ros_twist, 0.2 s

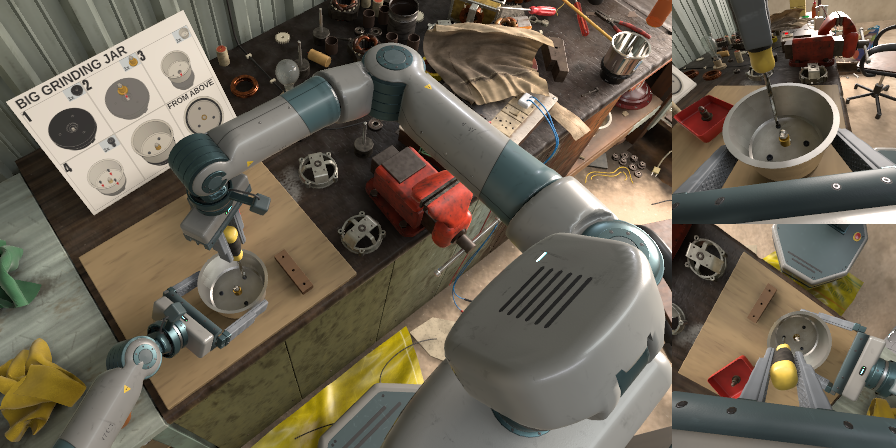R 556 49 203, -1 0 -100, -35 94 0, 32. L 541 77 69, 15 -85 -50, -98 -17 0, 121. Base. Camera 109 201 1080, 35 -33 -88, -68 -73 0

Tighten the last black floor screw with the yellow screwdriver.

right_twist: {linear: {x: -0.001, y: 0.000, z: -0.001}, angular: {x: 0.00, y: 0.01, z: -2.12}}
right_gripper: {position: 0.000}
left_twist: {linear: {x: 0.000, y: 0.000, z: 0.000}, angular: {x: 0.00, y: 0.00, z: 0.00}}
left_gripper: {position: 0.112}
cmd_vel: {linear: {x: 0.000, y: 0.000}, angular: {z: 0.00}}
